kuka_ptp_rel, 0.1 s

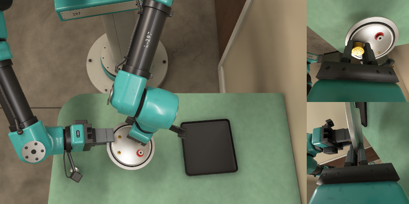R joints 0 54 69 58 70 -26, 730 -80 970, 3 96 -29, -2 -29 -96, 8. L joints -21 54 69 -3 59 -102, 733 2 973, -1 -29 -96, 82 -55 15, 29. Camera 944 11 1769, -34 6 -94, 18 98 -1

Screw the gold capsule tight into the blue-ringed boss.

R: GRIP(0.1)
L: PTP_REL {A1 -0.08, A2 0.13, A3 -0.18, A4 -0.39, A5 0.49, A6 -11.32}
L: GRIP(22.8)
